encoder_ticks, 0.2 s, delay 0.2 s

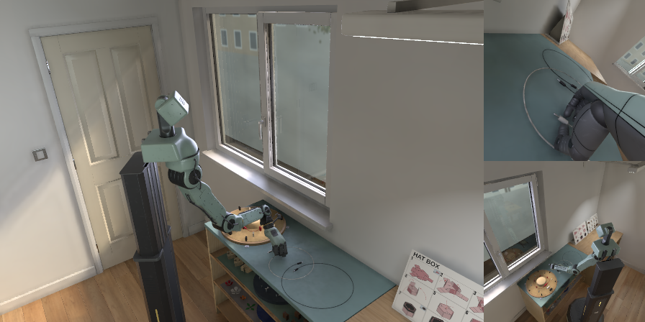R joints -53 24 52 -39 -96 116, 485 301 -2, 5 -9 -99, 49 -87 10, 7, tips 22 38 128, 24 76 130, 8 53 89, -13 49 79. Torso joints 767. Base. Camera 434 -1442 1381, -7 91 -41, 100 5 -6
1447,2326,2645,1606,959,3370,7,22,38,128,24,76,130,8,53,89,-13,49,79,767,0,0,2048

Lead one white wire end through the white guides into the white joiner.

1447,2327,2638,1605,962,3372,0,22,41,129,24,67,131,8,52,89,-13,49,79,767,0,0,2048
